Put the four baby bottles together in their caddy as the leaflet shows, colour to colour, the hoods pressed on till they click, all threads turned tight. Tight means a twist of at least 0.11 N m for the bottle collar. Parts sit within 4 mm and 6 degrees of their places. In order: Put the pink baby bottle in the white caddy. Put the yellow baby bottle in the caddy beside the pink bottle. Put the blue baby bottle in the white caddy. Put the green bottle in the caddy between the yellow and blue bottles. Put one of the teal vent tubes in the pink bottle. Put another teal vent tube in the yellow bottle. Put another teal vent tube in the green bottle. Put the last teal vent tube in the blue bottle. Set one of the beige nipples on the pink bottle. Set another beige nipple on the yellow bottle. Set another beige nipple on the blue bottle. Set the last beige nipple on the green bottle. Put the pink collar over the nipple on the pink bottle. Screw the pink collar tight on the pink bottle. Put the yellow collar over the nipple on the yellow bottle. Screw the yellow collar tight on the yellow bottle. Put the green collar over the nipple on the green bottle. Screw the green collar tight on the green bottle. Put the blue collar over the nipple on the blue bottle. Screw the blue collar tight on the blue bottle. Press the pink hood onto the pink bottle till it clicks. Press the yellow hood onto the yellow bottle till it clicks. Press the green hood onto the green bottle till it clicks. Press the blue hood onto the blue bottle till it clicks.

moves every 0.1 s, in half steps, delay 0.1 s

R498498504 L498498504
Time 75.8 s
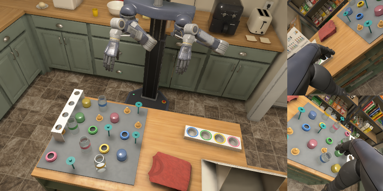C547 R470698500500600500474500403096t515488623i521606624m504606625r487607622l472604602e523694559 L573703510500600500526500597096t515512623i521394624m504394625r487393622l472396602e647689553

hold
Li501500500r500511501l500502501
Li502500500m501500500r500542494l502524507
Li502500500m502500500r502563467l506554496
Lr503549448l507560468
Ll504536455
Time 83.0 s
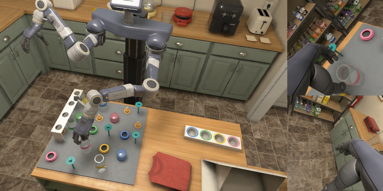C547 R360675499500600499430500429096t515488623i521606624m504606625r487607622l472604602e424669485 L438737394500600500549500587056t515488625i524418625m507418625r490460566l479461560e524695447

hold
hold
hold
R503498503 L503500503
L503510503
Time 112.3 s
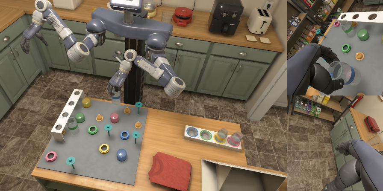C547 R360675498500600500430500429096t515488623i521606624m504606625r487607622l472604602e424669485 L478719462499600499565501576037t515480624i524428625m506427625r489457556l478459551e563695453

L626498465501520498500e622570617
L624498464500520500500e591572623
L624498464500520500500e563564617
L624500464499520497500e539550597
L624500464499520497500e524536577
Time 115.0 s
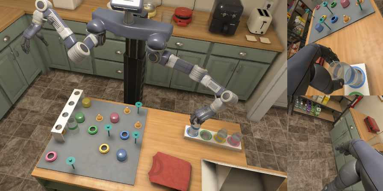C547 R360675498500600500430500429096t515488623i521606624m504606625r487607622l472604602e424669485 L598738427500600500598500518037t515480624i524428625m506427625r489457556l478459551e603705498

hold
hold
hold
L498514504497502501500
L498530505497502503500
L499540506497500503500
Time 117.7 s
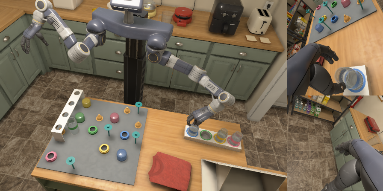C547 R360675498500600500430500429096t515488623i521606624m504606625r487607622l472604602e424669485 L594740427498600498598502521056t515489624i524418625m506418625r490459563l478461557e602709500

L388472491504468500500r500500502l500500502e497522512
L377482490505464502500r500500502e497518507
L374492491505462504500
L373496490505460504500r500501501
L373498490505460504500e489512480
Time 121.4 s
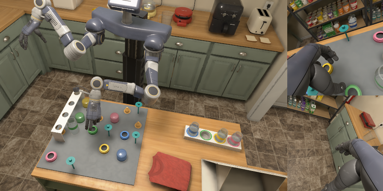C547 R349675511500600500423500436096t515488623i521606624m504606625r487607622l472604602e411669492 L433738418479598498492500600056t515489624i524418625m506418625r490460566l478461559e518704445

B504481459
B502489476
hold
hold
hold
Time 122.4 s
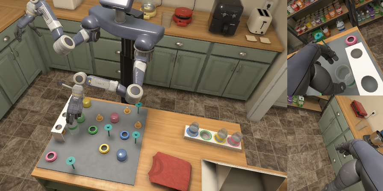C547 R339676525500600500418500442096t515488623i521606624m504606625r487607622l472604602e401669500 L415738425479598499500501600056t515489624i524418625m506418625r490460566l478461559e503704444

hold
hold
L498510499
L496524498
L495534498
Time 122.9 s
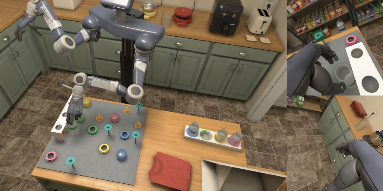C547 R340675524500600500418500442096t515488623i521606624m504606625r487607622l472604602e401669500 L415740424479598499500501600056t515489624i524418625m506418625r490460566l478461559e503705445

L496536498t500495500i499504500m500504500
L498530499i499505500m500505500
L497520501t500495500i500505500m500505500
L499508502t500496500i500504500m500505500
Lt500496500i500504500m500505500
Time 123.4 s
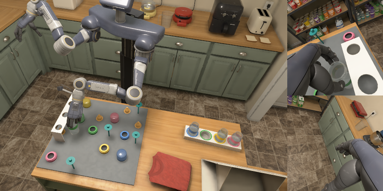C547 R340675524500600500418500442096t515488623i521606624m504606625r487607622l472604602e401669500 L414747424479598500500500600046t515484624i524424625m506423625r490460566l478461559e503709446

Lt500496500i500504500m500504500
Lt500501500i500504500m500499500
Lt500495499i500501500m500502499
Lt501484497i499505499m500507498r500500498l501500498
L504496502t502475494i499509498m500511497r500500497
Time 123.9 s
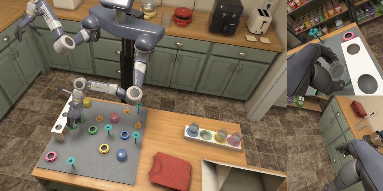C547 R340675524500600500418500442096t515488623i521606624m504606625r487607622l472604602e401669500 L414747424479598499500501600041t515482624i524426625m506426625r490460566l478461559e503709446

L514480502t502475494i499511498m500512497r500500497l501500497
L523460502t502475494i499513497m500514496r500500497e515478491
L522430501r500500497l501500498e509462489
L519406502500502500500m499514496r500500497l500500498e505454489
L523396502r500500497l500500498e507450490
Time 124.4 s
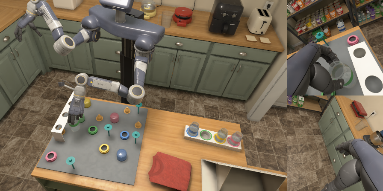C547 R340675524500600500418500442096t515488623i521606624m504606625r487607622l472604602e401669500 L418736424479598499500501600038t515480624i524427625m507427625r490460561l479461555e505705444

L534398502501504498500e518450490
L550410501r500499498l500499498
L566426499502504501500
L584444499502504501500
L599458499500504500500r500499498l500499499e582492502
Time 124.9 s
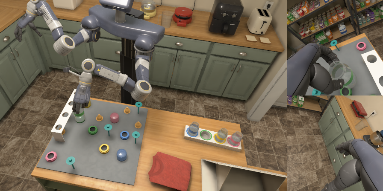C547 R340675524500600500418500442096t515488623i521606624m504606625r487607622l472604602e401669500 L431712424479598501503500600037t515480624i524428625m506427625r490459558l479460552e513694442

L615474499500506500500e607496511
L625488500500506500500e627494525
L632496501501506498500r499498499l500499499e626512537
L632498501501506498500e620528550
L630500500502506501500e608536562
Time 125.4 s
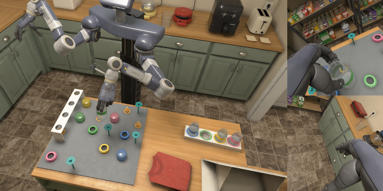C547 R340675524500600500418500442096t515488623i521606624m504606625r487607622l472604602e401669500 L468707423479598501509501600037t515480624i524428625m506427625r490457556l478458551e550696451

L630500500500506500500e597542573
L630498500501506498500e590546578
L629498502501506498500e576542583
L629498502500506500500e564540586
L630498500500506500500e551536585
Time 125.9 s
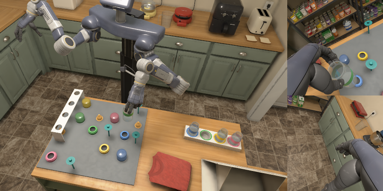C547 R340675524500600500418500442096t515488623i521606624m504606625r487607622l472604602e401669500 L500707423479598502514501599037t515480624i524428625m506427625r490457556l478458551e570705468

L630500500501506498500e538532576
L629500502501506498500e528526568
L629500502501506498500e517526554
L630498500500506500500
L630498500500506500500
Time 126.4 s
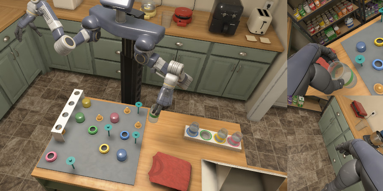C547 R340675524500600500418500442096t515488623i521606624m504606625r487607622l472604602e401669500 L537707422479598504520500598037t515480624i524428625m506427625r490457556l478458551e580715489

L629498502501506498500
L629498502499506497500
L629498502499506497500e515476520
L629500502501506498500e516466514
L629500502501506498500e515458507
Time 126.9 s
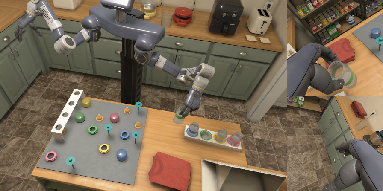C547 R340675524500600500418500442096t515488623i521606624m504606625r487607622l472604602e401669500 L573707422479598505525500597037t515480624i524428625m506427625r490457556l478458551e583713497

L625504500498506499500e512454497
L621510500499506497500
L609524501499504497500
L594538501499504497500
L576556502
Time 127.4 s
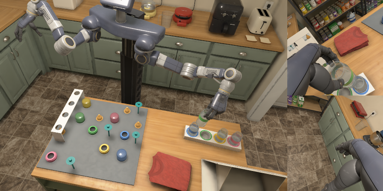C547 R340675524500600500418500442096t515488623i521606624m504606625r487607622l472604602e401669500 L606712422479598506530500595037t515480624i524428625m506427625r490457556l478458551e586700495

L559570501499504497500
L541582501
L524586500501502498500
L513570501501502498500
L504544502
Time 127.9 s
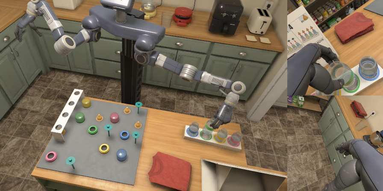C547 R340675524500600500418500442096t515488623i521606624m504606625r487607622l472604602e401669500 L619735422480598507533500594037t515480624i524428625m506427625r490457556l478458551e584700490

L499520502
L498504504
hold
hold
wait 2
L497496503
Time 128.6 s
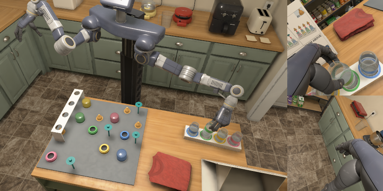C547 R340675524500600500418500442096t515488623i521606624m504606625r487607622l472604602e401669500 L619738422480598507533500594037t515480624i524428625m506427625r490457556l478458551e584702490

hold
L497498503
hold
L498498504
hold
L498500504503500499500
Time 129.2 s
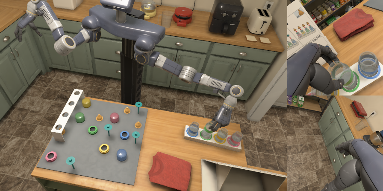C547 R340675524500600500418500442096t515488623i521606624m504606625r487607622l472604602e401669500 L619738422480598507533500594037t515480624i524428625m506427625r490457556l478458551e584702490

L498504504508502497500
L497512503509502495500
L497522503503500497500
L498530504
L500536504e498514504
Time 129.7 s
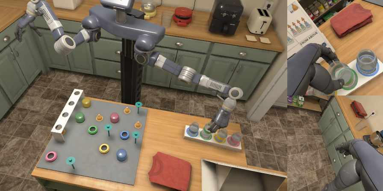C547 R340675524500600500418500442096t515488623i521606624m504606625r487607622l472604602e401669500 L618741422482598512534495594037t515479624i524427625m506427625r490457556l478458551e584703489

L501542507e498514504
L503548508e497518503
L503548508
L505546509
hold
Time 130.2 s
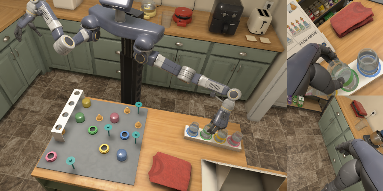C547 R339676525501600499418500442096t515488623i521606624m504606625r487607622l472604602e401669500 L618743421484598511534495594037t517478623i524425625m506426625r490457556l478458551e583703489

hold
hold
L506530511
L506514511
L504492511
L504472511
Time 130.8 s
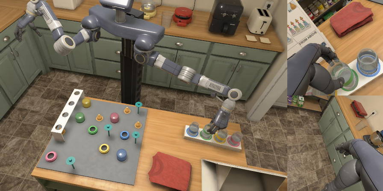C547 R340675524500600500418500442096t515488623i521606624m504606625r487607622l472604602e401669500 L618742421483598512534494594037t517477623i524425625m506426626r490457556l478458551e583703489

L501462507
L498464505t502475493i498511498m500512496
L496480505
hold
hold
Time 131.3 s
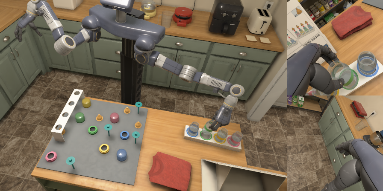C547 R340675524500600500418500442096t515488623i521606624m504606625r487607622l472604602e401669500 L619736422483598512534495594037t516479624i524427625m506427625r490457556l478458551e584700490

hold
L498500504492500499500
L498500505486500498500
L499502508484500497500
L499502508484500497500
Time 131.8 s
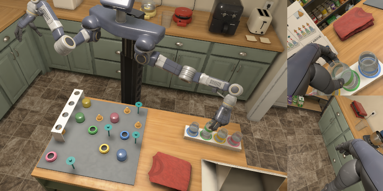C547 R340675524500600500418500442096t515488623i521606624m504606625r487607622l472604602e401669500 L619737422484599505534501594037t516479624i524426625m506427625r490457556l478458551e585704493

L499500506490500498500
hold
hold
hold
L498514504497500501500
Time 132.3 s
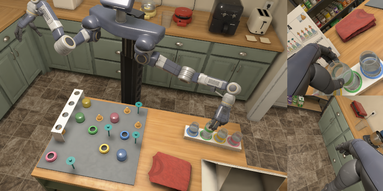C547 R340675524500600500418500442096t515488623i521606624m504606625r487607622l472604602e401669500 L619737422485599499534506594037t516479624i524426625m506427625r490457556l478458551e585708496

L498530504t503475493i499512498
L498530504
L499522502
L499510502
hold
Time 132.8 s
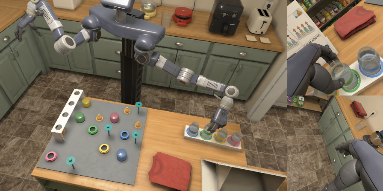C547 R340675524500600500418500442096t515488623i521606624m504606625r487607622l472604602e401669500 L619744422485599498534507594037t516479624i524426625m506427625r490457556l478458551e584712497

L498498504
hold
L500500504
L499510502
L499522502e498506505
L498526504
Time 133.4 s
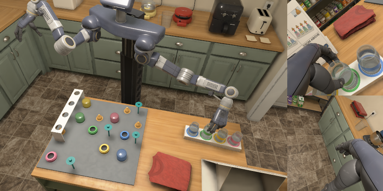C547 R340675524500600500418500442096t515488623i521606624m504606625r487607622l472604602e401669500 L619746422485599498534507594037t516479624i524426625m506427625r490457556l478458551e583713497

L500522504
L499512502
L497506503500500500500
hold
hold
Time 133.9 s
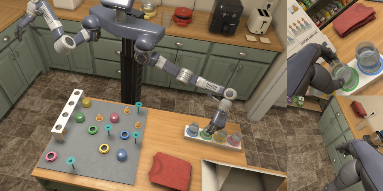C547 R340675524500600500418500442096t515488623i521606624m504606625r487607622l472604602e401669500 L619749423485599498533507594037t516479624i524427625m506427625r490457556l478458551e583714497

L499506502t502481495i499509498m500509497
L499504502500502500500t501493499i500503499m500503499
Lt500501500i500499500m500499500
L497502503500502500500t500502500i500498500m500498500
Lt500503500i500497500m500497500
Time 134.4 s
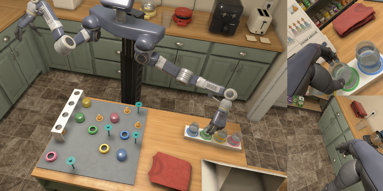C547 R340675524500600500418500442096t515488623i521606624m504606625r487607622l472604602e401669500 L619749422485599498534507594041t517481624i525425625m506426625r490457556l478458551e583714497

Lt500503500i500496500m500496500
Lt499505500m500495500r500502504l501502503
Li499498500m500497500r500501504l500501503
L501494503m500499500r500502507l501502505
L501476503t499500500r500500504l500501503
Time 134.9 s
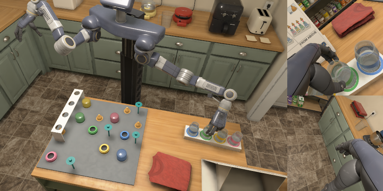C547 R340675524500600500418500442096t515488623i521606624m504606625r487607622l472604602e401669500 L618749422485599498535507594051t516486624i524421625m506420625r490459559l478459554e583714497

L495458502t499495501i500504500m500504500r500501506l501501505
L477454498t499488501i500512500m500512500
L454458490t500488500i500512500m500512500
L421468480501500498500t500494499i500503500m500503499r501500500
L394478472t500498500i500502500m500503500
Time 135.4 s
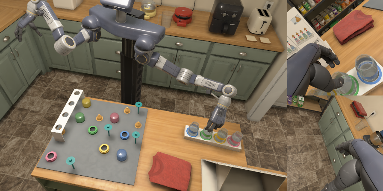C547 R340675524500600500418500442096t515488623i521606624m504606625r487607622l472604602e401669500 L612739420485599498535507594029t515475625i524432625m506431625r490460566l479461559e583714498

L381488468t500496499i500503499m500504499r500500499e466560487
L376492468499500497500t501486496i499509498m500509497r499500497l500500498e457562474
L376494468t500497500i500501500m500501500r499500500l500501500
L379494467501500498500t501493499i500503500m500502500r500500499l500500499
L379496467501500498500t499507502i501496501m500496502r500500502l500500501
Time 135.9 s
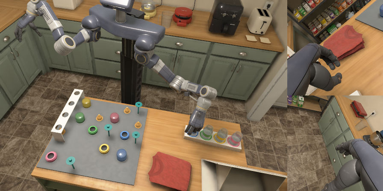C547 R340675524500600500418500442096t515488623i521606624m504606625r487607622l472604602e401669500 L579737411488599498535506594017t515467623i523436625m506436624r490460565l479461559e575729495

L376498468i500497501
L376496468499500497500
L377496466e477506463
L379496467499500497500
L379496467499500497500
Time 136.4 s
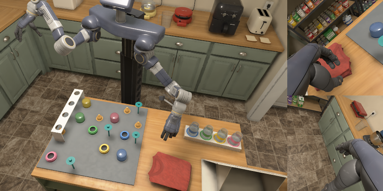C547 R340675524500600500418500442096t515488623i521606624m504606625r487607622l472604602e401669500 L545737400491600499534505594025t514473624i523433626m506433625r490460566l478461559e567734487

L378496469501500498500
L376496468499500497500
L377494466499500497500e461480441
L379494467499500497500e457474439
L378496469499498497500e449474437
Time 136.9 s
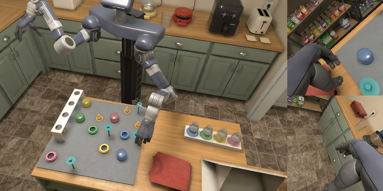C547 R340675524500600500418500442096t515488623i521606624m504606625r487607622l472604602e401669500 L508736389494600499535503594025t514473624i523433626m506433625r490460566l478461559e555729468

L378496469499498497500
L379496467499500497500
L379496467499500497500
L378496469499500497500
L378496469499500497500e413456454
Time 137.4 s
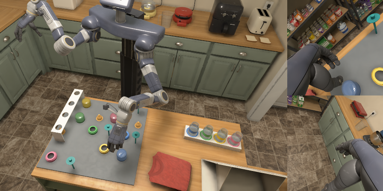C547 R340675524500600500418500442096t515488623i521606624m504606625r487607622l472604602e401669500 L477735380496600500534502594025t514473624i523433626m506433625r490460566l478461559e540722455

L379496467e406452460
L379496467499500497500e396450468
L379498467e387446477
L383498467498498499500
L399502471498498499500
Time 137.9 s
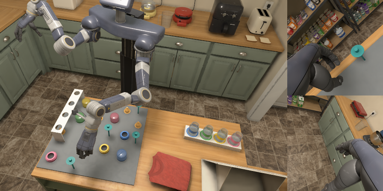C547 R340675524500600500418500442096t515488623i521606624m504606625r487607622l472604602e401669500 L443735370499600501534500594025t514473624i523433626m506433625r490460566l478461559e513709445

L416506477
L445512486498500499500
L475518493
L495514498
hold
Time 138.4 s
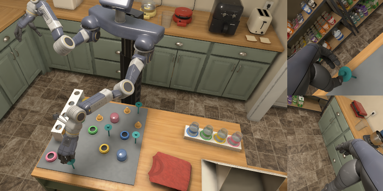C547 R340675524500600500418500442096t515488623i521606624m504606625r487607622l472604602e401669500 L426738366500600500534500594025t514473624i523433626m506433625r490460566l478461559e489698447

hold
hold
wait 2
L505498502
L507500503
hold
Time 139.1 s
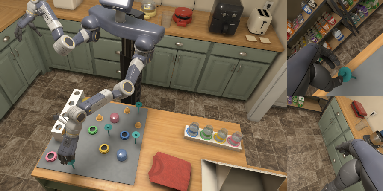C547 R340675524500600500418500442096t515488623i521606624m504606625r487607622l472604602e401669500 L426738365500600500534500594025t514473624i523433626m506433625r490460566l478461559e489698447

hold
hold
L502516505
L503534503t501496500i500505500m500504500
L504536502t501495500i500506500m500505500
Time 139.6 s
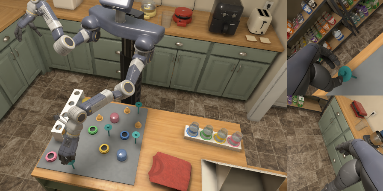C547 R340675524500600500418500442096t515488623i521606624m504606625r487607622l472604602e401669500 L426740366500600500533500594025t514473624i523433626m506433625r490460566l478461559e490700447

L501528503t500495500i500506500m500505500
L500516504t500496500i500506500m500505500
Lt500496500i500506500m500505500
Lt500496500i500506500m500505500
Lt500501500i500507500m500505500
